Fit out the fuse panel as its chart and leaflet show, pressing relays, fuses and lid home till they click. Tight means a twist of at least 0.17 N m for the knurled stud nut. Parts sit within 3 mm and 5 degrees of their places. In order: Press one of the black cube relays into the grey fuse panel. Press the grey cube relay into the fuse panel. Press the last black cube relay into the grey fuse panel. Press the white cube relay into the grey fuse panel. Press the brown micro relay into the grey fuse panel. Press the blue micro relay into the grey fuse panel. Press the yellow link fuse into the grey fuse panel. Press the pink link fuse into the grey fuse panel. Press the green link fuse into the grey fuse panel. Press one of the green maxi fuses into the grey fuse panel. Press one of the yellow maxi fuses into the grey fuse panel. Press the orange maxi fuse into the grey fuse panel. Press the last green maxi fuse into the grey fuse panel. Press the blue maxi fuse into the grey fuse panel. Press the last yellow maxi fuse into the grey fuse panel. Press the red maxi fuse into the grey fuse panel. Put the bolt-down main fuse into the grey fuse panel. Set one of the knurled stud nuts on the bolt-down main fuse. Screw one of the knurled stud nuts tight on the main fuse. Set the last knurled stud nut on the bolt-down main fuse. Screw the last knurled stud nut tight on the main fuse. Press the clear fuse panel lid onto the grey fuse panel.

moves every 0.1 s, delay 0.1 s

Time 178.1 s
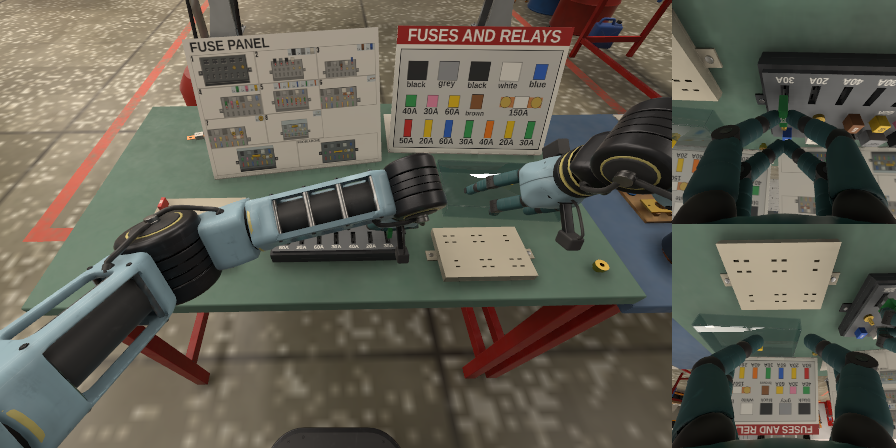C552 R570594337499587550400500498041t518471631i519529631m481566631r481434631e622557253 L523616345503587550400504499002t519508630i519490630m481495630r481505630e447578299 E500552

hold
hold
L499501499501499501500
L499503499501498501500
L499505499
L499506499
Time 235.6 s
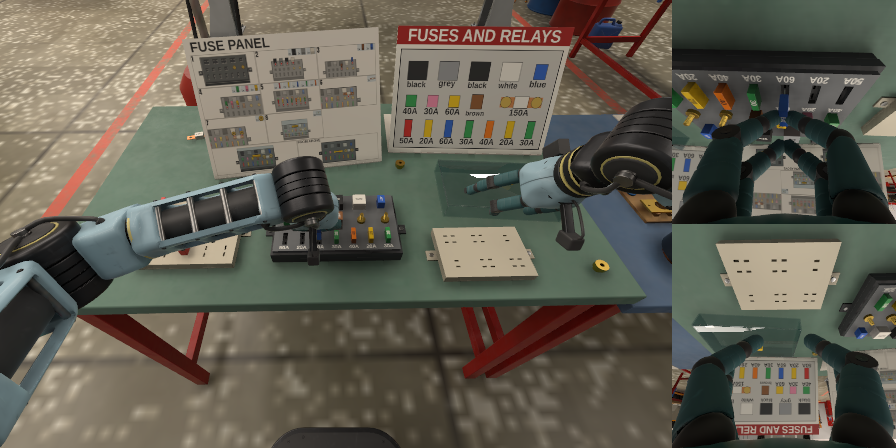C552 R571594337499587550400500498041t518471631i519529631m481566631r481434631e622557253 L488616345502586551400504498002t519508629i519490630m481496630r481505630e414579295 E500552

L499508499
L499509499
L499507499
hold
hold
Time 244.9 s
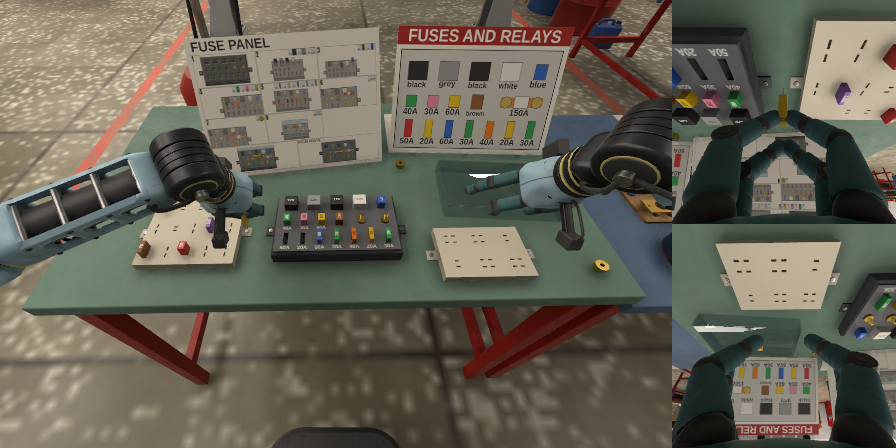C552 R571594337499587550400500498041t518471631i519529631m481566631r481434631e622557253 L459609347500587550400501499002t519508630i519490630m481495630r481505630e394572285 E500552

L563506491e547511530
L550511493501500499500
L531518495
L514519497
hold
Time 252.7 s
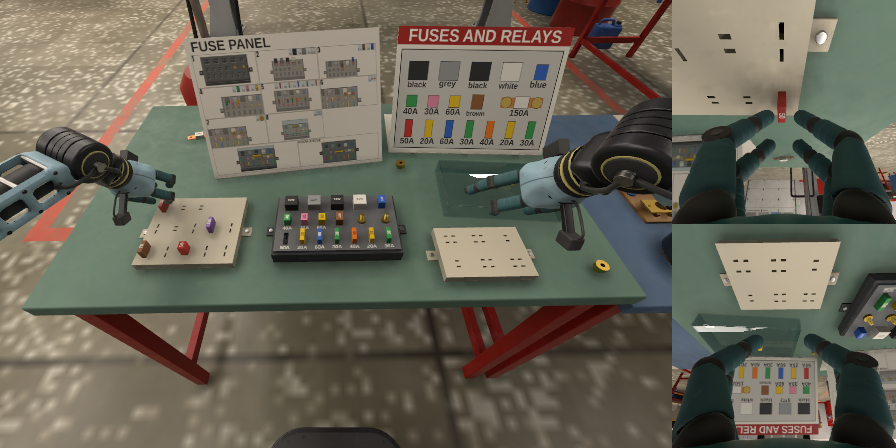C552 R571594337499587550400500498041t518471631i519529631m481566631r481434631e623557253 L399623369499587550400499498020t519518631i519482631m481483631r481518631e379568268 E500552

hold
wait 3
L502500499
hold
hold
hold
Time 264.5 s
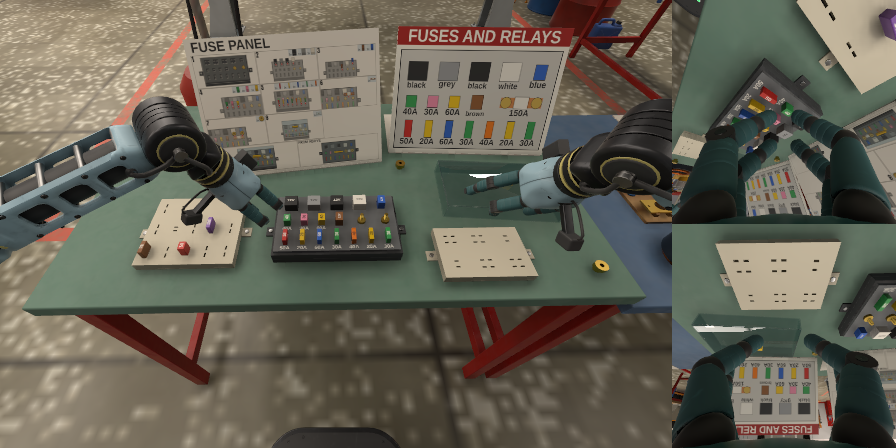C552 R571595337499587550400500498041t518471631i519529631m481566631r481434631e623557253 L464605343532591526436500576014t519515631i519485631m481484631r481515631e388566281 E500552

L500499499
hold
hold
B503502498
B510507492
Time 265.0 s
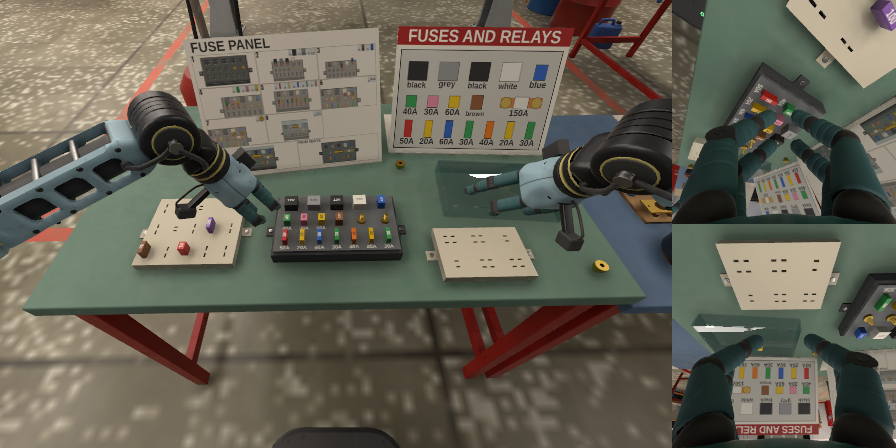C552 R571595337499587550400500498041t518471631i519529631m481566631r481434631e622557253 L464605343532591525438500579014t519515631i519485631m481484631r481515631e388566281 E500552

B521515484
B533522476
B543528470
B549533465
B552535462
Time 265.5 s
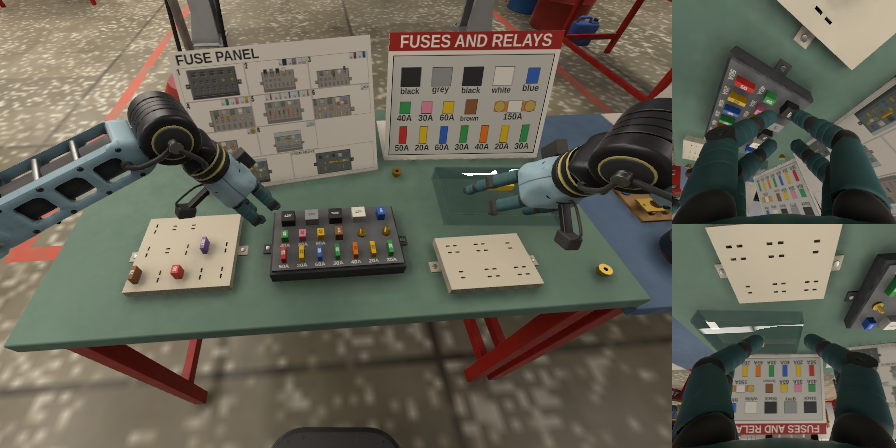C552 R570595337499587550400500498041t518471631i519529631m481566631r481434631e621557255 L463605344532591525438500579014t519515631i519485631m481484631r481515631e387567286 E500552

B553535461
B552534462
B547531465
B539526471
B529520479
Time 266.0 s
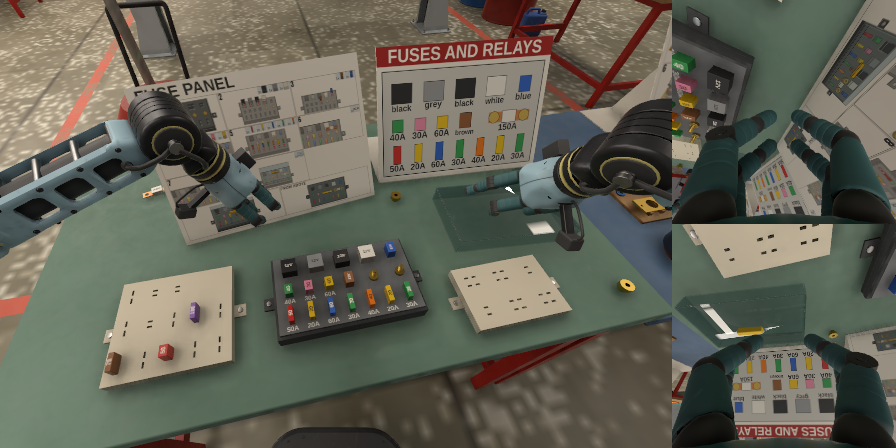C552 R571595336499587549400500498041t518471631i519529631m481566631r481434631e623556252 L464605343532591525438500579014t519515631i519485631m481484631r481515631e389566280 E500552

B518512487
hold
hold
hold
hold
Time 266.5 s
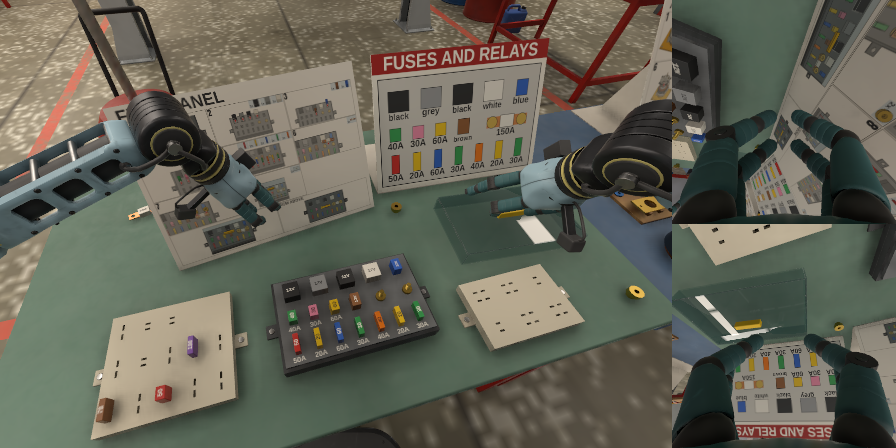C552 R571594336499587550400500498041t518471631i519529631m481566631r481434631e623556253 L464605343532591525438500579014t519515631i519485631m481484631r481515631e388566281 E500552

hold
hold
hold
hold
hold
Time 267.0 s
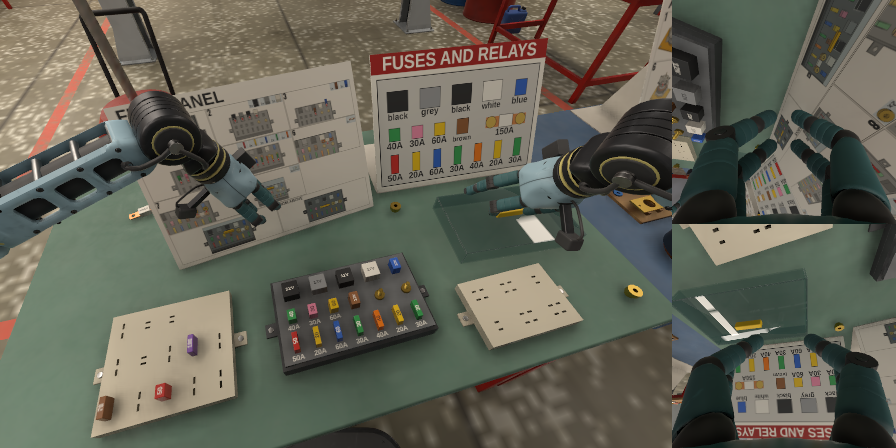C552 R571595337499587550400500498041t518471631i519529631m481566631r481434631e623557253 L464605343532591525438500579014t519515631i519485631m481484631r481515631e388566280 E500552

hold
hold
L492491501t500509500i500492500m500492500r500508500
L484480504
L473467507501500499500
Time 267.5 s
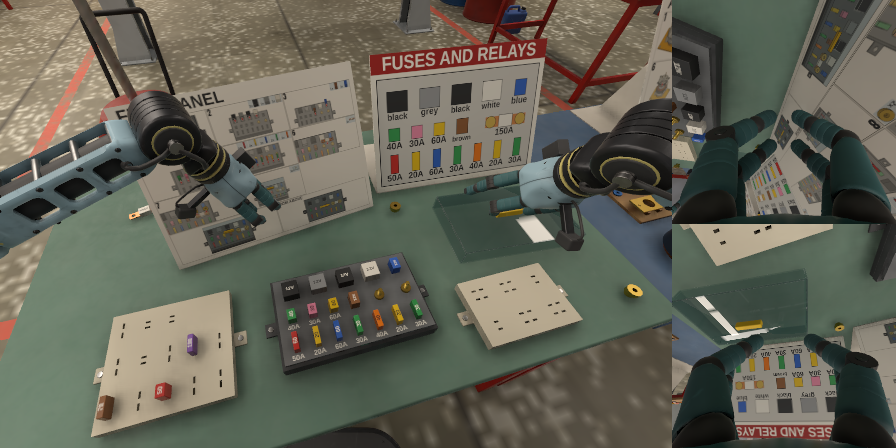C552 R571595337499587550400500498041t518471631i519529631m481566631r481434631e623557253 L463604343532591525438500579021t519519631i519482631m481481631r481519631e387566280 E500552

L466458510
L460451512501500498500
L457447513
L456446513501500498500
L456445513
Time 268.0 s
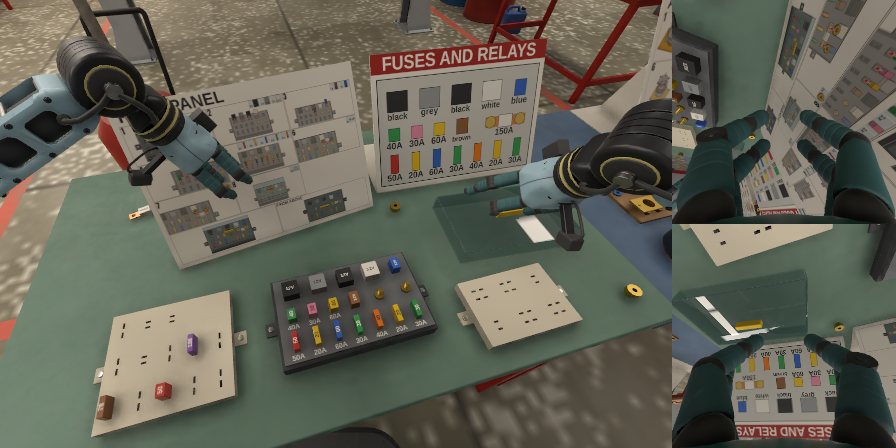C552 R571595337499587550400500498041t518471631i519529631m481566631r481434631e623557253 L449586348534590526438500579031t519524631i519477631m481477631r481523631e383559277 E500552

L456445513502500499500
L456445513502500499500
L455445512
L455446513501500499500
L452450514501500499500
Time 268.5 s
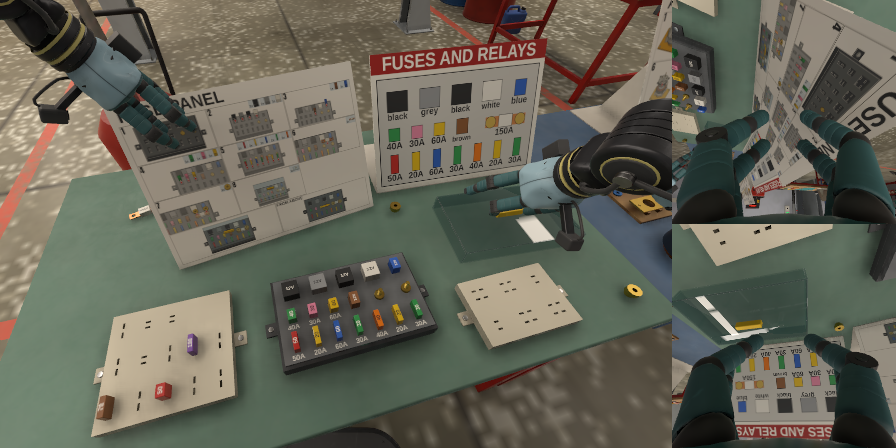C552 R571595337499587550400500498041t518471631i519529631m481566631r481434631e623557253 L431565354536589528439500579031t519524631i519477631m481477631r481523631e384552278 E500552

L448458516502500499500
L441470518502499499500
L437482519502499499500
L433493520
L434503520502499500500
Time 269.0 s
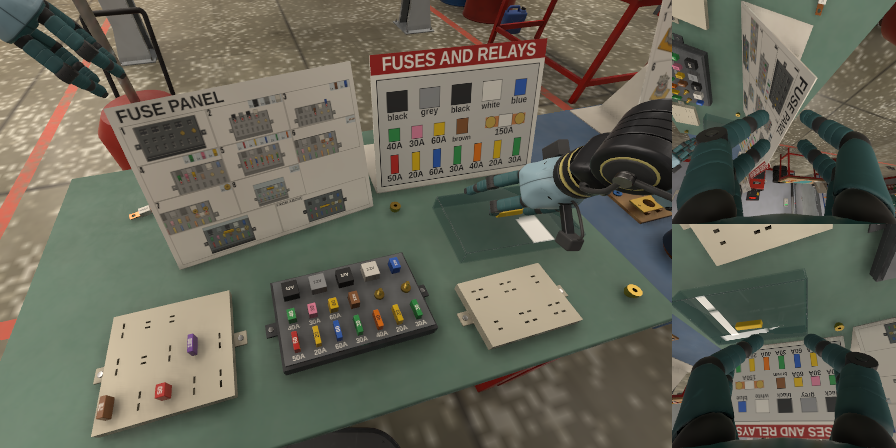C552 R571595337499587550400500498041t518471631i519529631m481566631r481434631e623557253 L409551361538588529439501579031t519524631i519477631m481477631r481523631e388545282 E500552

L443521517502499500500
L455539513
L470555509501499500500
L482565505
L491570502
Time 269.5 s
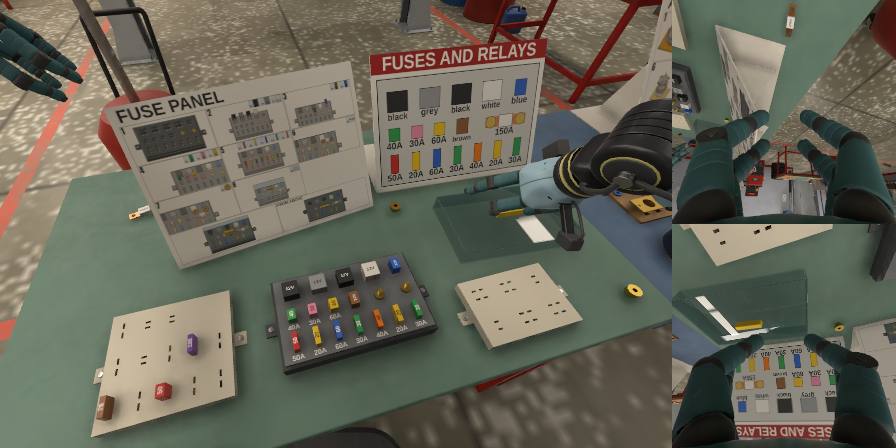C552 R571595337499587550400500498041t518471631i519529631m481566631r481434631e623557253 L390562367540587530439501579031t519524631i519477631m481477631r481523631e389547283 E500552

L496571499
L499571498
L501572498501500500500
L501572499
L500571499
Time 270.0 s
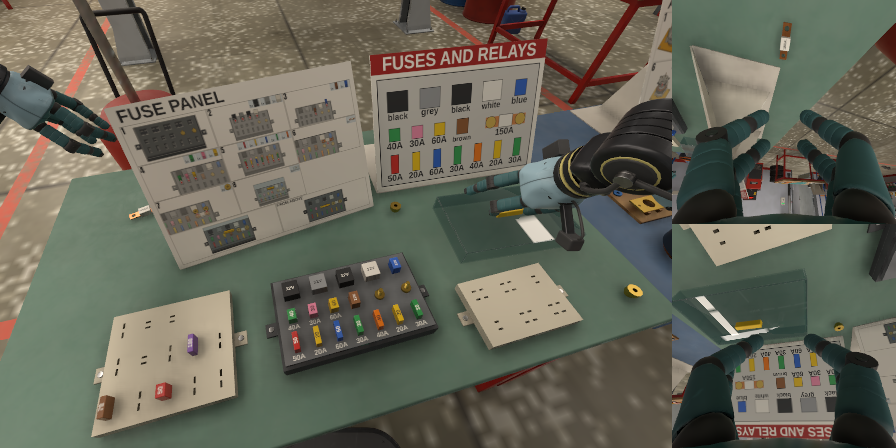C552 R571595337499587550400500498041t518471631i519529631m481566631r481434631e623557253 L388591368540587531439500579031t519524631i519477631m481477631r481523631e384560277 E500552

L500569499
L500566498
L501556498
L500544498
L501527498
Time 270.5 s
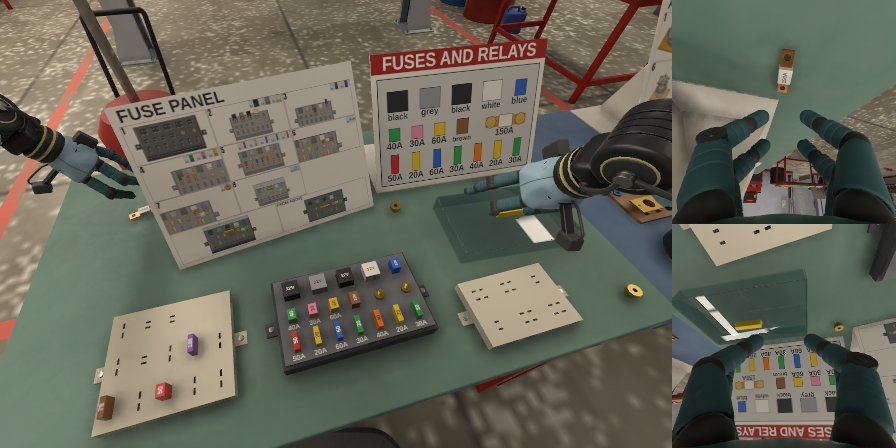C552 R571595337499587550400500498041t518471631i519529631m481566631r481434631e623557253 L388617368540586531439500579031t519524631i519477631m481477631r481523631e385568276 E500552

L500514499
hold
L500501499
hold
hold
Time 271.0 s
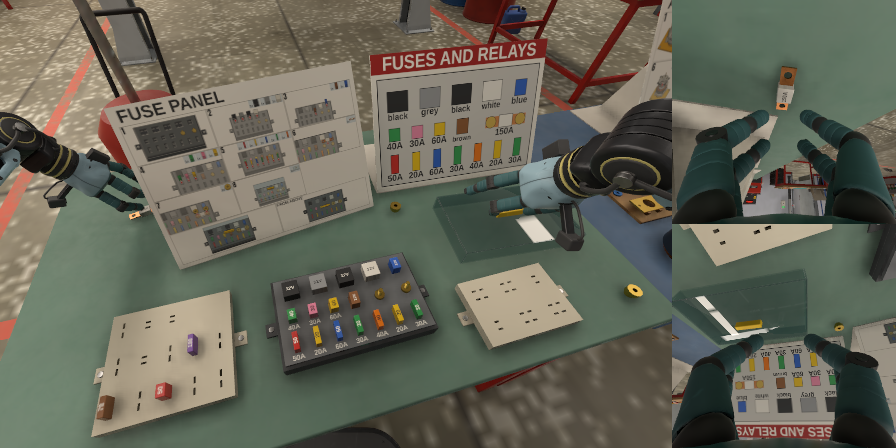C552 R571595337499587550400500498041t518471631i519529631m481566631r481434631e623557253 L388622368540586531439500579031t519524631i519477631m481477631r481523631e385570276 E500552

hold
L501499499
L502499499
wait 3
L501505499500504500500
L501510499500508500500
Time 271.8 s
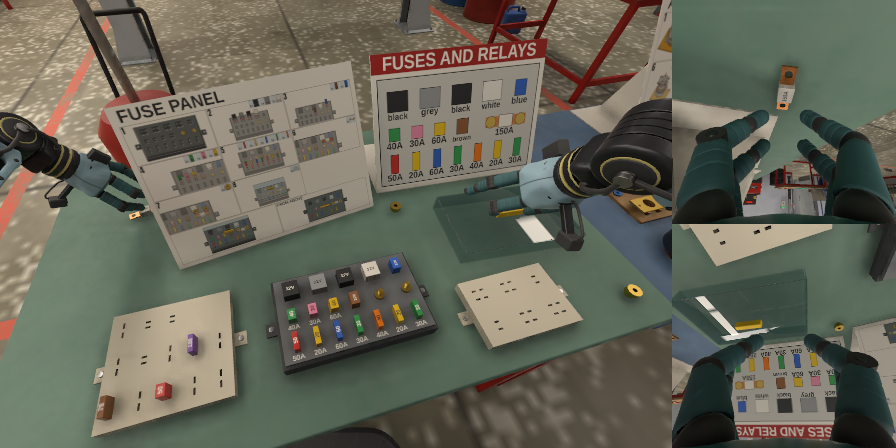C552 R571595337499587550400500498041t518471631i519529631m481566631r481434631e623557253 L389623368540586531439500579031t519524631i519477631m481477631r481523631e386570276 E500552

L501515500500511501500
L501517500500511501500
L501517500500508501500
L501515499
L501510498
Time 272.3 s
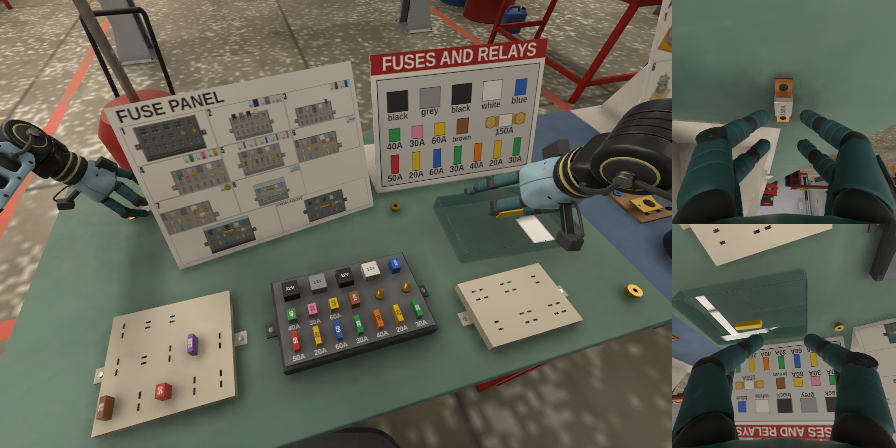C552 R571595337499587550400500498041t518471631i519529631m481566631r481434631e623557253 L389629368543587525449500586031t519524631i519477631m481477631r481523631e391571282 E500552

hold
L500502498
hold
hold
hold
Lt500489500i500511500m500512500r500489500
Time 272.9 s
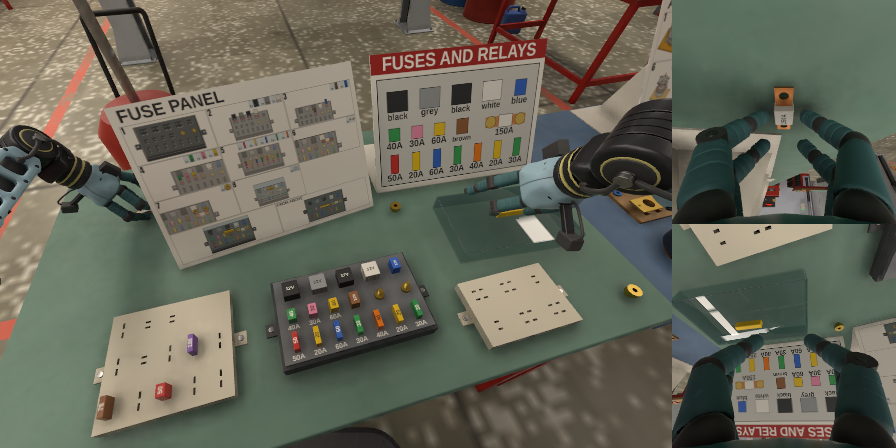C552 R571595337499587550400500498041t518471631i519529631m481566631r481434631e623557253 L389631368543587525450500586031t519524631i519477631m481477631r481523631e392572283 E500552

hold
Li500508500m500508500r500492500
Lt500492497i500513495m500513495r500487495
Lt500485492i500525487m500523488r500477488
Lt500477486i500537476m500532478r500468478
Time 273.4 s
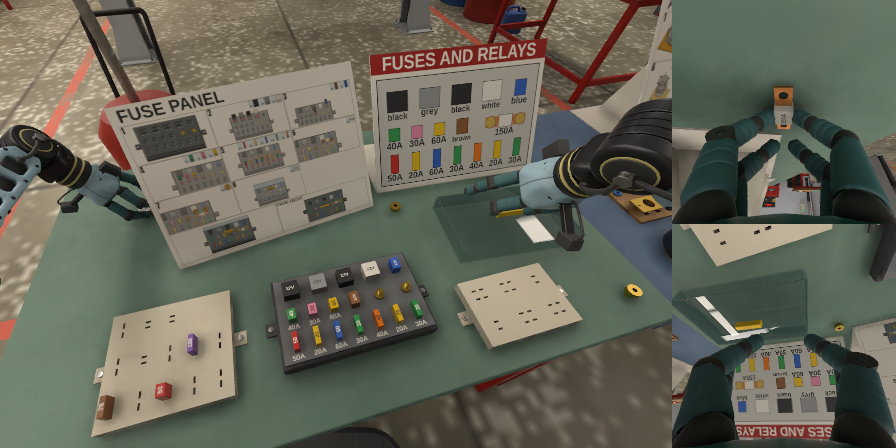C552 R571595337499587550400500498041t518471631i519529631m481566631r481434631e623557253 L389631368543587525450500586014t519515630i519485631m481494628r481506628e392572283 E500552

Lt500482491i500530483m500520488r500480488
Lt499489496i500521490m500510495r500490495
L501493499t499490497i500519491m500508496r500492496
L501481499
L501466498500502500500m500509495
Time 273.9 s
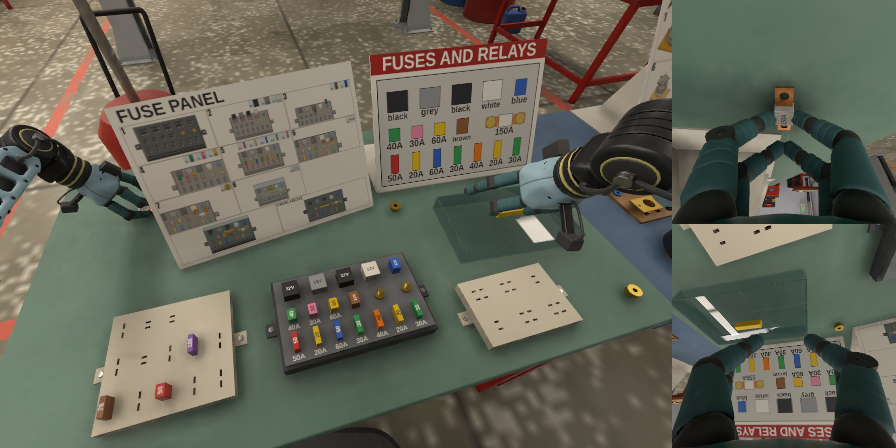C552 R571595337499587550400500498041t518471631i519529631m481566631r481434631e623557253 L389629368543587525450500586013t518515630i519485630m481494627r481506627e391571282 E500552

L500453497500505500500
L499449492500515500500
L496454483500528500500t500486494i500523489m500513493r500487493
L493465472500540500500t501483492i500527486m500517490r500483490
L489478462500547499500t501480490i500531482m500521486r500479487
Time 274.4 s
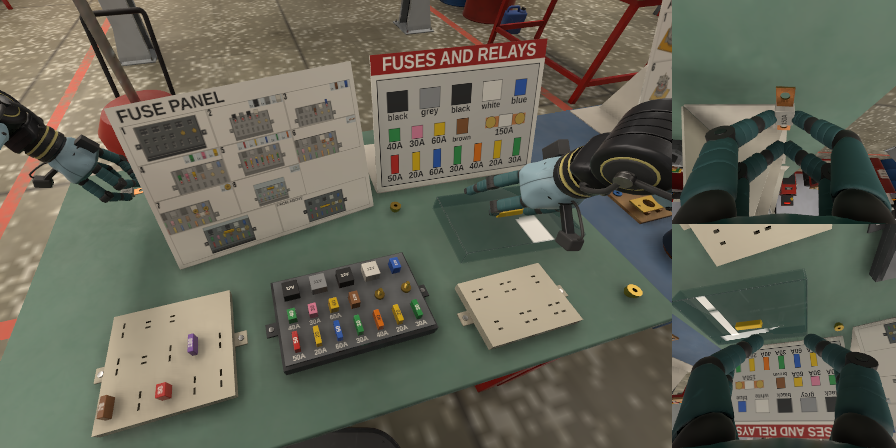C552 R571595337499587550400500498041t518471631i519529631m481566631r481434631e623557253 L388612364547587515472499596013t518515630i519486630m481495627r481506627e391563285 E500552

L487488455500550499500t500478488i500534478m500524483r500476483e529476527
L486493450500551500500t500476487i500537475m500527480r500473481e523483519
L486494448499551500500t500475486i500539473m500528479r500472479e504493504
L485495448499551500500e486502488
L483495449499551501500i500539472e472502477
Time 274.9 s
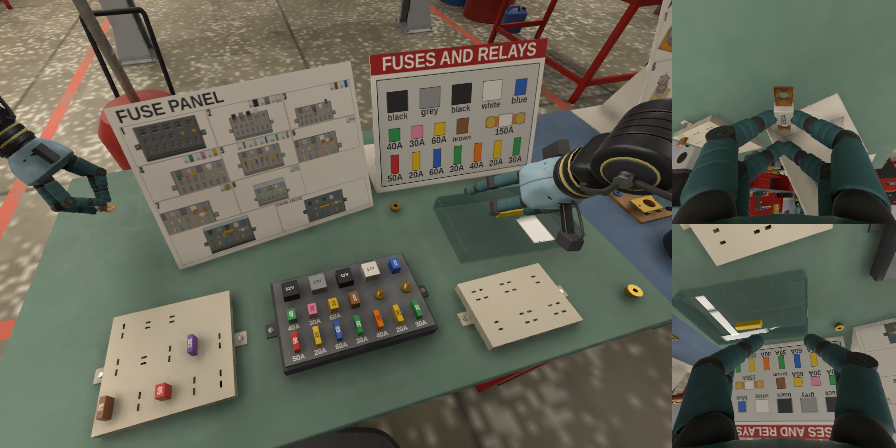C552 R571595337499587550400500498041t518471631i519529631m481566631r481434631e623557253 L381609346546587482538499592012t519514629i519486630m481495627r481505627e396558290 E500552

L482496449499551500500e468497470
L482497448499551500500e466491467
L483499448498551499500e469489466
L483499449498551499500e472490464
L482498450498550499500e474492462
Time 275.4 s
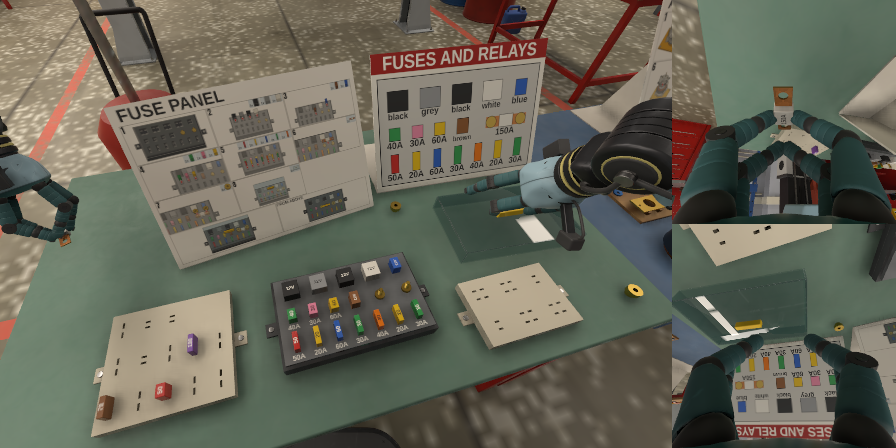C552 R571594337499587550400500498041t518471631i519529631m481566631r481434631e623557253 L373607326522588457589500546012t519514629i519486630m481495627r481505627e383555276 E500552

L481497452499550499500e475493459
L480497453499550499500e477494456
L480497454499551500500
L480497455499551500500
L481497455499551500500
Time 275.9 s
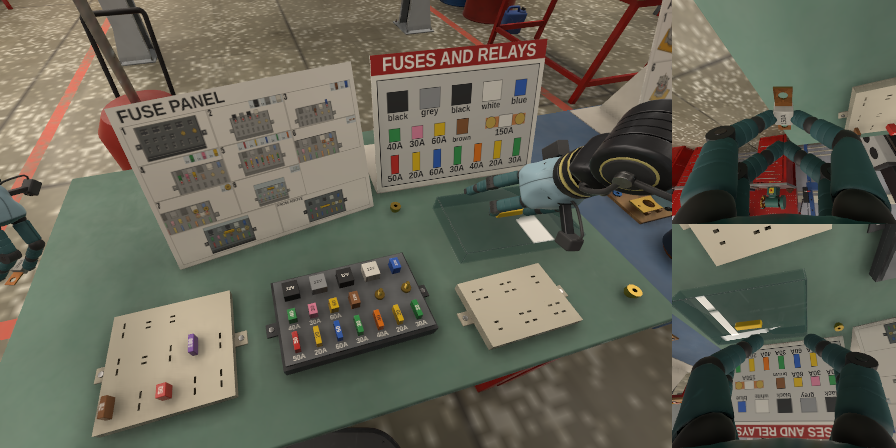C552 R571595337499587550400500498041t518471631i519529631m481566631r481434631e623557253 L365607308489587452598501479012t519514629i519486630m481495627r481505627e373553258 E500552

L481496456499550500500
L481496457499550500500
L481496457499550500500
L483497459499548500500
L484497462499545500500
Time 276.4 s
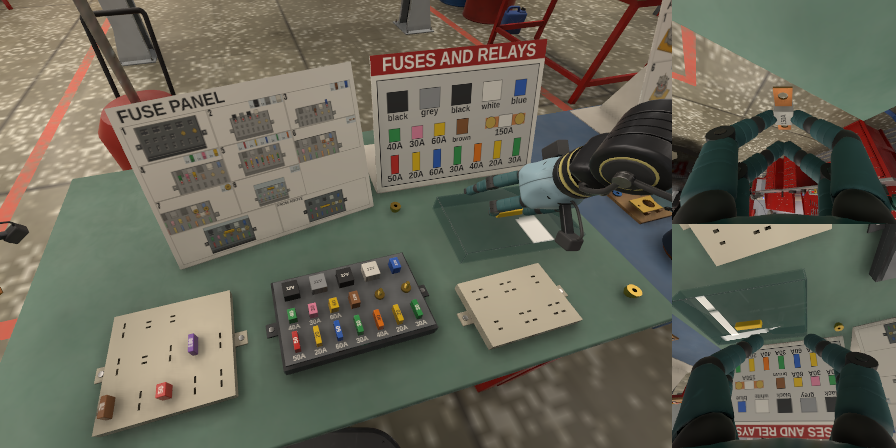C552 R571595337499587550400500498041t518471631i519529631m481566631r481434631e623557254 L356606292461587470562501422012t519514629i519486630m481495627r481505627e370553232 E500552

L488497470499535500500
L493497481499522500500
hold
hold
Lt499481491i500534479m500522485r500478486
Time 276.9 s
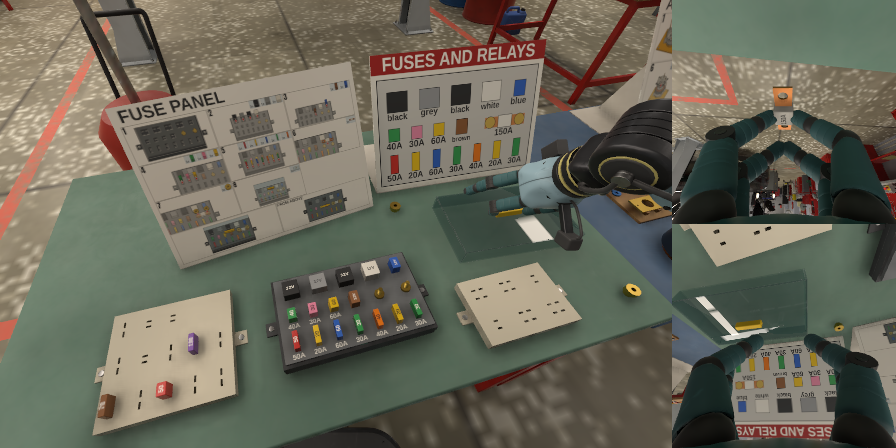C552 R571595337499587550400500498041t518471631i519529631m481566631r481434631e623557254 L353605285453587483534500406012t519514629i519486630m481495627r481505627e372552218 E500552

Lt499486495i500526486m500515492r500486492
Lt500491497i500520491m500508496r500492496
B497494504
Lm500509495 B493482511
B489469520
